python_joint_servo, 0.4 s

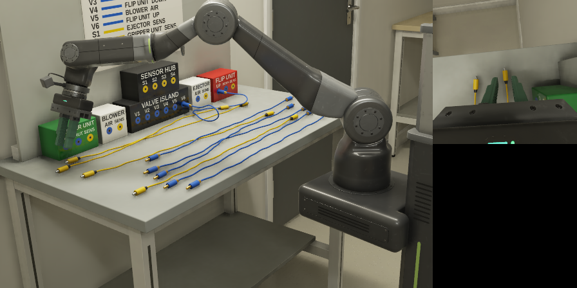R joints -44 63 31 20 73 -57, 608 539 77, -5 40 -92, 99 13 0, 26. Torso joints 406. Base. Camera -733 1213 589, 70 -63 -35, -68 -73 -4
arm.servo_j([-0.762, 1.093, 0.542, 0.346, 1.271, -1.001])
arm.gripper.move(0.026)
torso.move(0.406)
base.move(0.000, 0.000, 0.000)

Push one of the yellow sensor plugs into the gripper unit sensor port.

arm.servo_j([-0.773, 1.129, 0.532, 0.357, 1.241, -1.014])
